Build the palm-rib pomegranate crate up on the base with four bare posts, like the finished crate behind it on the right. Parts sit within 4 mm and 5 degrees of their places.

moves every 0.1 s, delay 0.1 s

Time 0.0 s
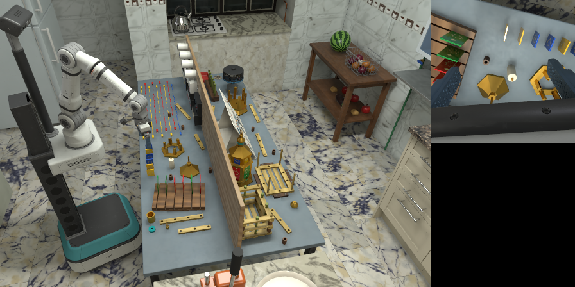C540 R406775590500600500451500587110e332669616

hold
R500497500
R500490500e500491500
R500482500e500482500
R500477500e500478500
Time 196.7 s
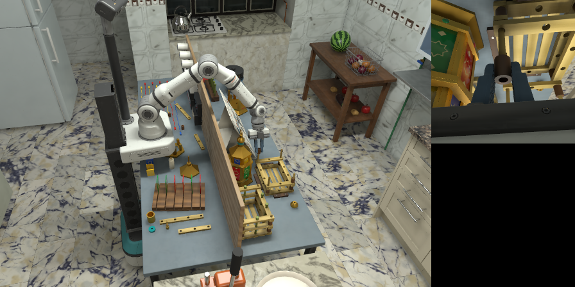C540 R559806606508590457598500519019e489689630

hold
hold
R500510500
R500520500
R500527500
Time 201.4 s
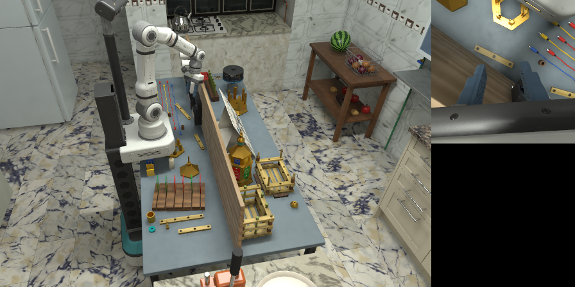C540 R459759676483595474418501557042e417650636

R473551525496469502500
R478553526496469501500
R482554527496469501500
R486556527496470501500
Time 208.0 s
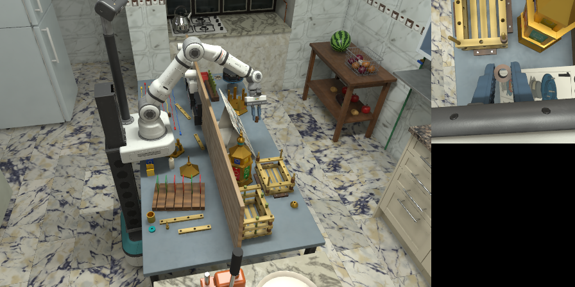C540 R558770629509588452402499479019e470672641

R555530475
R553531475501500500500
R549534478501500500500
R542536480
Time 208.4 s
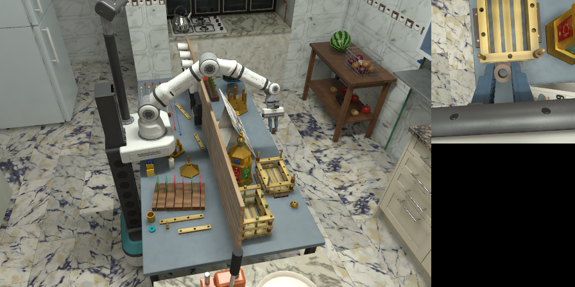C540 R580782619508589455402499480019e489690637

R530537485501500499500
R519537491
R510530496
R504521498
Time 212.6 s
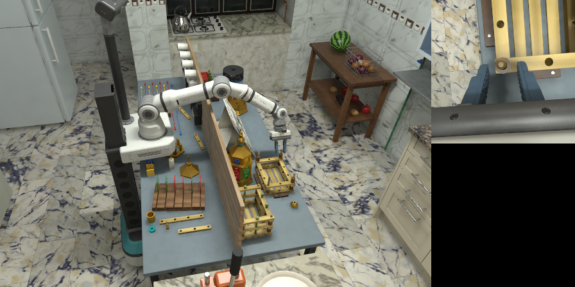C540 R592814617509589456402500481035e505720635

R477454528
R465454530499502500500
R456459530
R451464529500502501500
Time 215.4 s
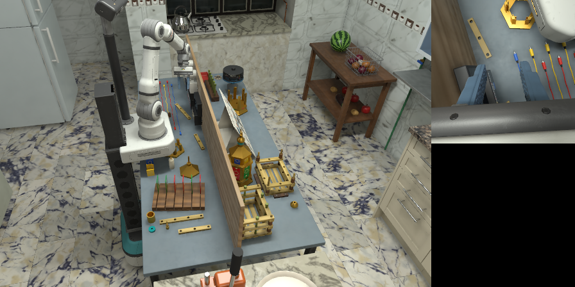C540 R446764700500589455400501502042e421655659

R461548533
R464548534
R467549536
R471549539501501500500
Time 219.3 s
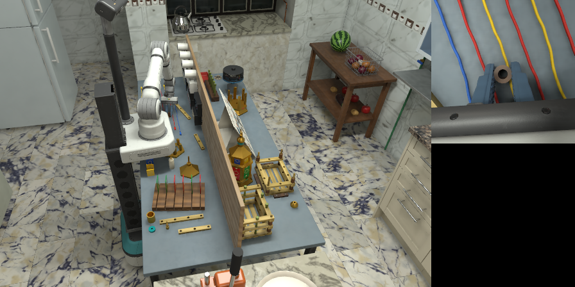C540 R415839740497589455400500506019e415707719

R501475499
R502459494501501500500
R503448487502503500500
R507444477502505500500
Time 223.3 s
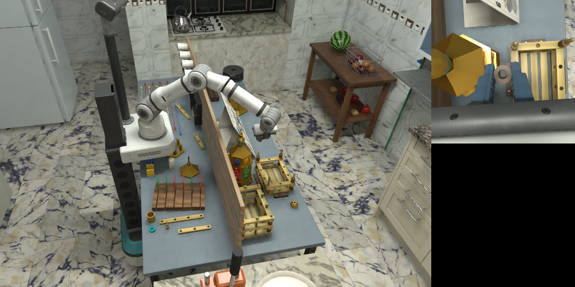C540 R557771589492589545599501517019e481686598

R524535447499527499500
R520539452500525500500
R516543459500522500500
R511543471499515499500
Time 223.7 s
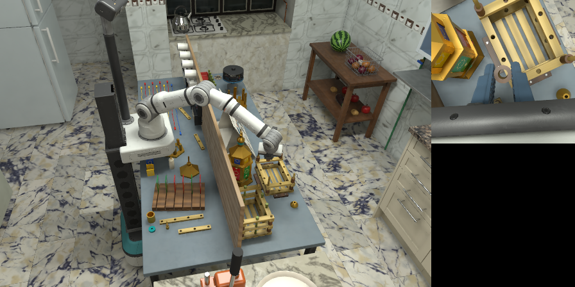C540 R566785567509589545598501479019e485700585

R507539483499509499500
R503530492500505500500
R501520497500502500500
R500510499
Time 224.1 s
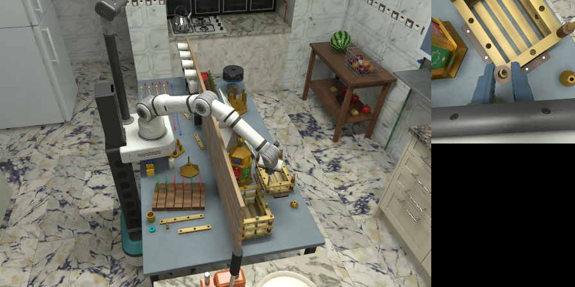C540 R569800561515589543595500467019e487710580

hold
hold
hold
R500501500
R500503500
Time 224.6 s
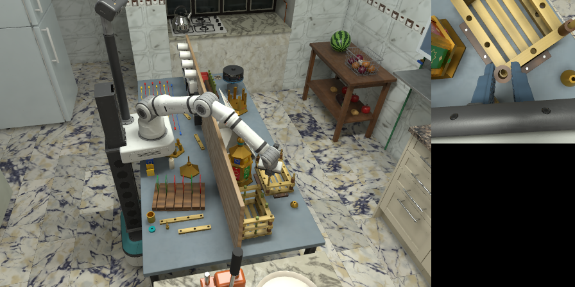C540 R569801561515589543595500467019e488712579

R500505500
R500506500
R500506500
R500505500
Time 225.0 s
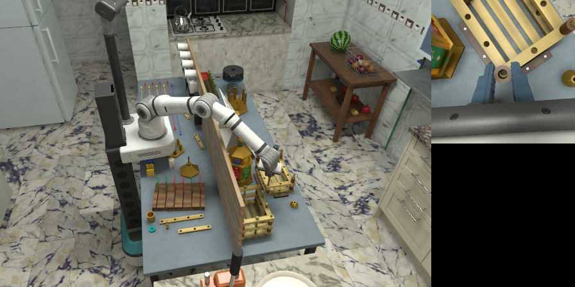C540 R569803561515589543595500467019e488713579

R500505500
R499505500
R499506500
R500505500
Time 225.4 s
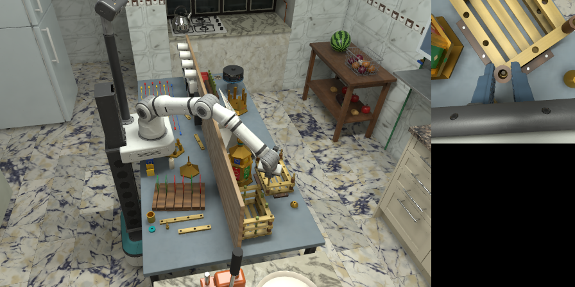C540 R569806561515589543595500467019e489714579

hold
hold
hold
R499509500
R499519500
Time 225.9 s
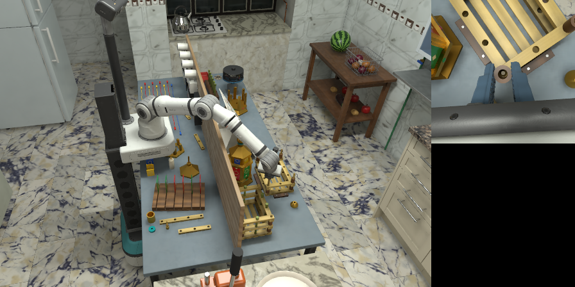C540 R569807561515589543595500467019e489715579

R500527500
R500527500499500500500
R500522500
R500515500
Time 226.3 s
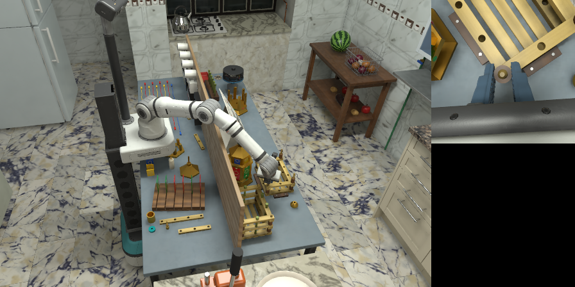C540 R569817561515589543595500468019e490721578

R500508500
hold
hold
R500500500
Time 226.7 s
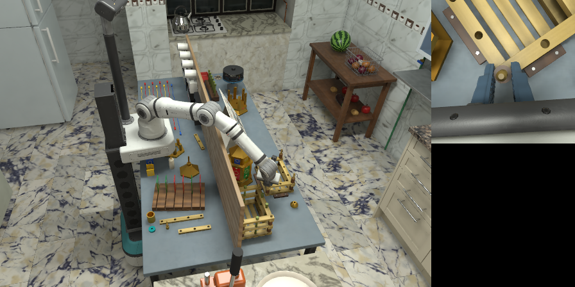C540 R569821561515589543595500467019e491723577

hold
hold
hold
R500500500500500500516
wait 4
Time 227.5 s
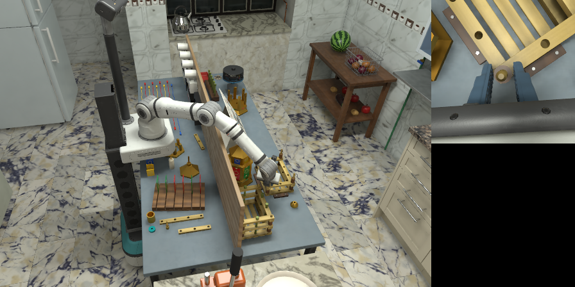C540 R569821561515589543595500467030e491723577

hold
R499496498
R498487493
R496476488500500500511
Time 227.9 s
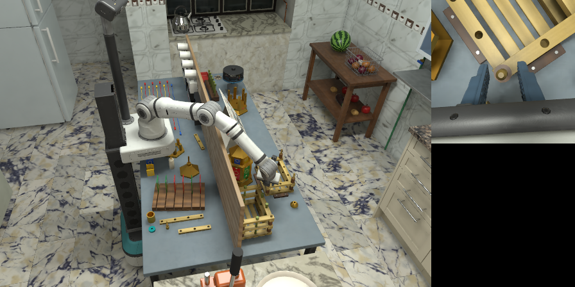C540 R569820560515589542595500467035e491723577

R493465484
R490457483500497500500
R484448484500492500500
R477443486500487501500
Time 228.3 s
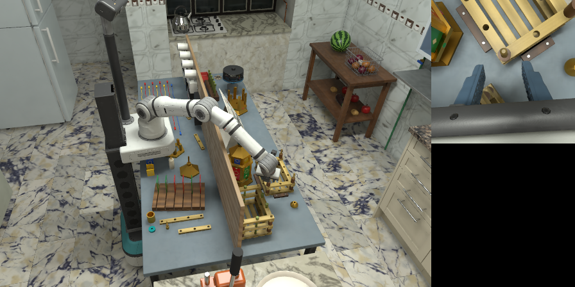C540 R565804553514589543596500471046e487716576

R471441489500483501500
R468442491499480500500
R465444490499478500500
R462446489499476500500
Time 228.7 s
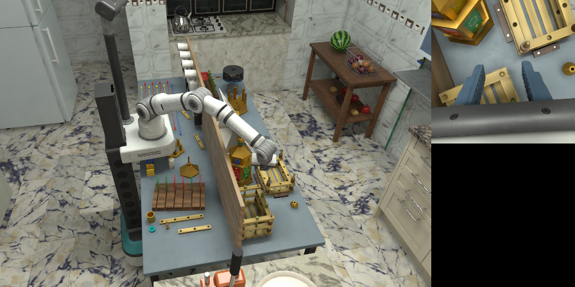C540 R553779548502590543600499496046e480703575

R459447488499475501500
R457449488499474501500
R454451488499474500500
R451457487499473500500
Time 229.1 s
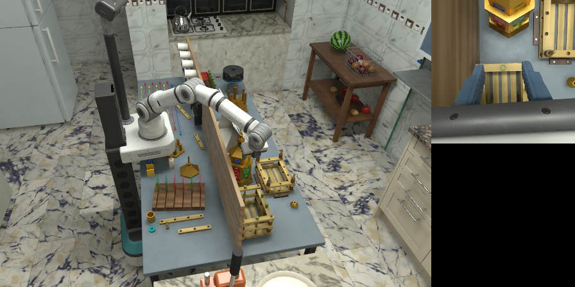C540 R535756543487591540595500532046e472692577

R446465485499473500500
R443478483499472500500
R439495482499472500500
R439512482499473500500
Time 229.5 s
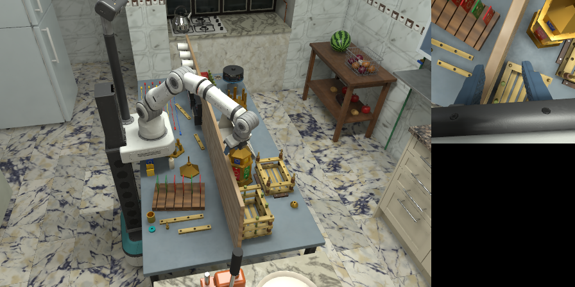C540 R512744536474592530575500566046e461679580

R443528483500474499500
R450540484499475499500
R457549485499477499500
R463554487499479498500
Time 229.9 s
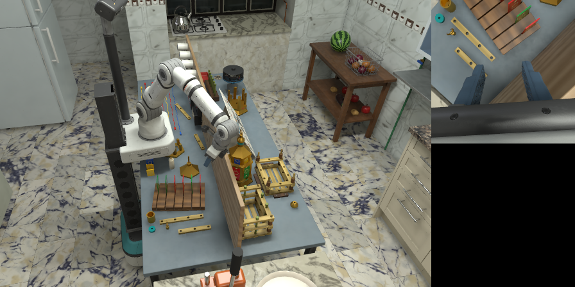C540 R487760528466592516542500591046e450671582

R466557488499481498500
R468557488499481498500
R469557488499481498500
R469557489499482498500
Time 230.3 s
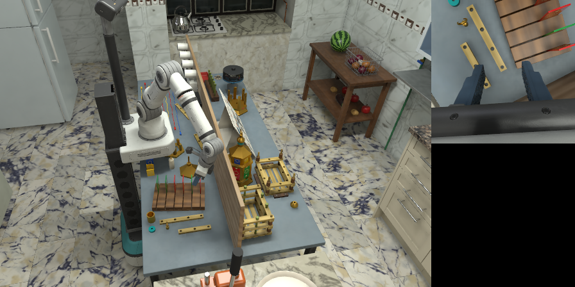C540 R474781523465594507518499598046e448672579

R469557489499482497500
R471557490499483497500
R475557491500485498500
R480554493500488499500
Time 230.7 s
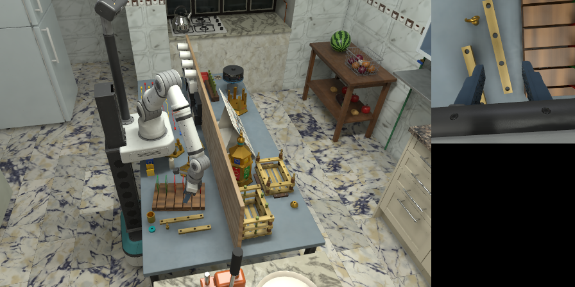C540 R461806518468595498492500600046e448678570

R486547495499492499500
R492536498499495499500
R497525500
R499515500
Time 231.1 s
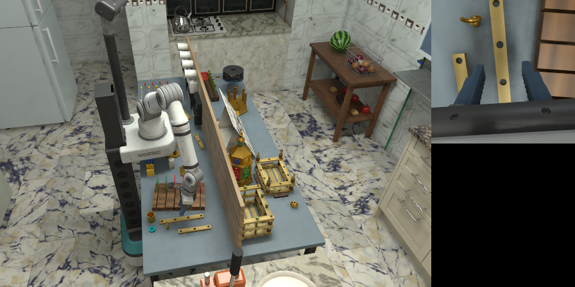C540 R456825517470595494481500598046e450689560

R500507500500500500500
hold
R500499500
hold
hold
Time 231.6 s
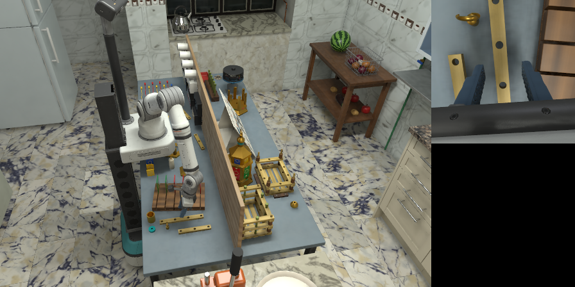C540 R456828517470595494481500598046e451691558

R500509499
R500518498
R500524497
R501524497
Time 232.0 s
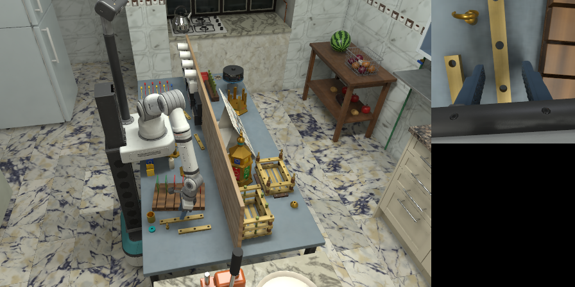C540 R456833516469595494481500598046e451694557

R500519499
R500512500
R500505500
hold
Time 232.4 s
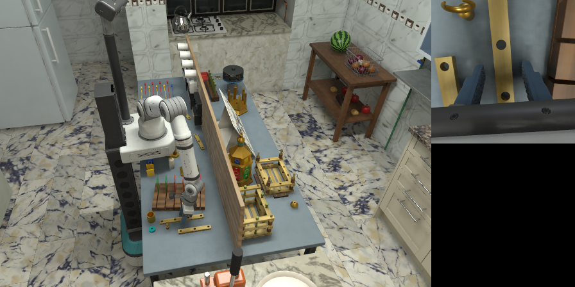C540 R456840515469595494481500598046e453701553

hold
R500500500500500500467
hold
hold
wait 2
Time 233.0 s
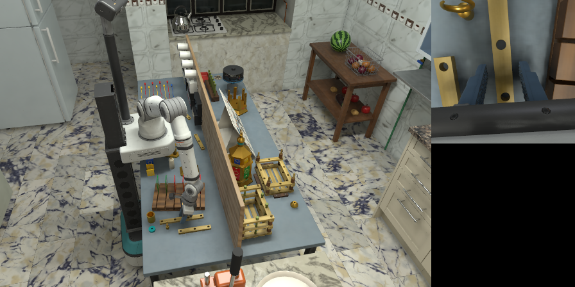C540 R456840515470595494481500598035e453701553

hold
hold
hold
hold
R500500500500500500490
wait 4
R500489500
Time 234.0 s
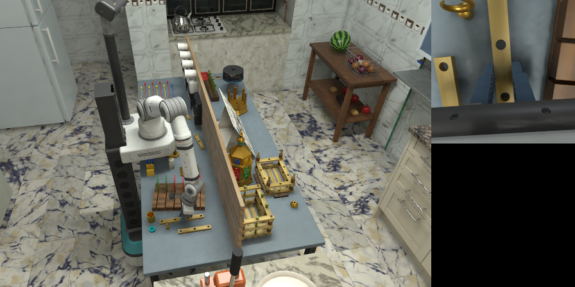C540 R456840515470595494481500598021e453701553

R500477500
R501469501500499500500
R503466502500497500500
R507459505500493499500
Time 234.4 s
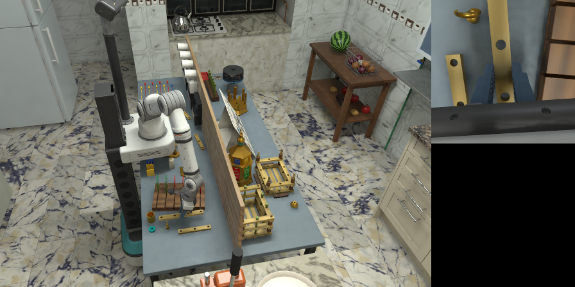C540 R457830516470595494480500598021e452695556

R510450509500488499500
R514444513501482499500
R519442515501478499500
R522441515501475499500
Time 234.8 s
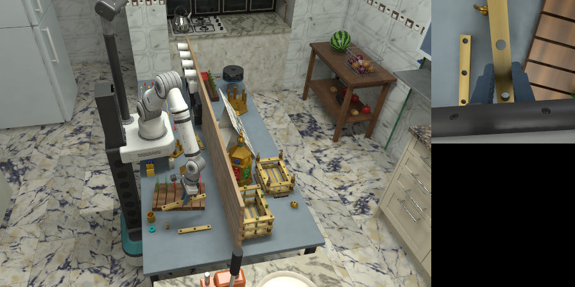C540 R462808520473596488460500591021e448679569

R523441514502473498500
R524442513502471498500
R525442513502471498500
R526442514502471498500
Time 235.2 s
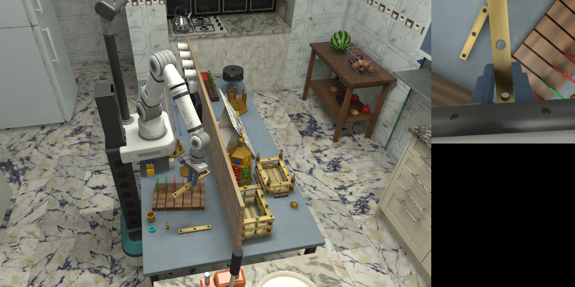C540 R472783526482596480426500568021e441664588

R527443515503471499500
R529444515502473499500
R533447516502475499500
R539452518501479500500
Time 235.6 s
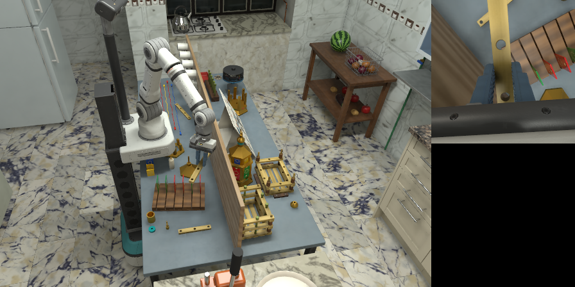C540 R484758533493597478405500532021e433656602

R545459520500483500500
R552470521499489500500
R556480521499494500500
R559492521498497500500
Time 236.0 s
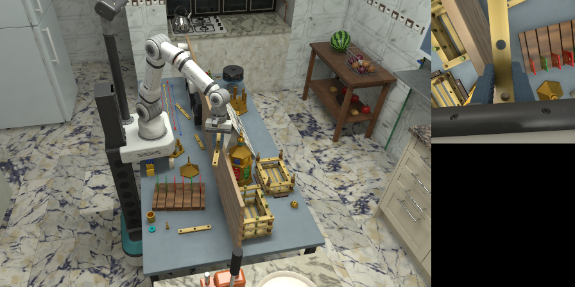C540 R504742542497597476401500511021e434655608

R561501522498499500500
R560509523498500500500
R558515523
R555522524500499499500
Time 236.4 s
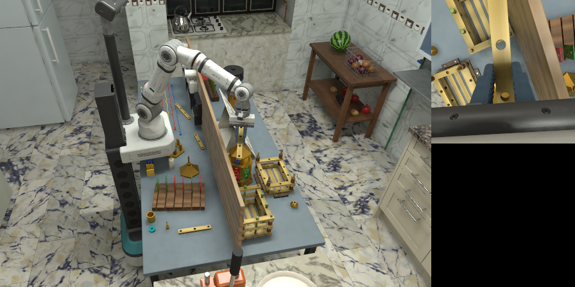C540 R529743552497596474400499509021e449661607

R553527525500497499500
R551530526500496499500
R550532526500495499500
R548534526499494500500
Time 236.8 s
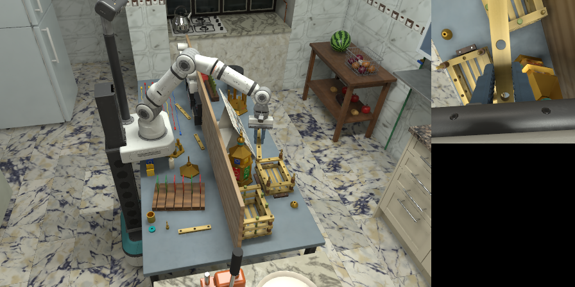C540 R555757565499596473400500504021e471674608

R547536526499493500500
R547537526499492499500
R546537526499492499500
R545537526498492499500
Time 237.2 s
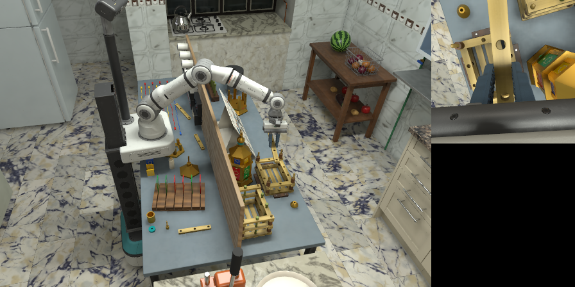C540 R573770575501596472400499495021e484686610

R545538526498492499500
R542540524499493499500
R536542520499494499500
R525540513499495499500
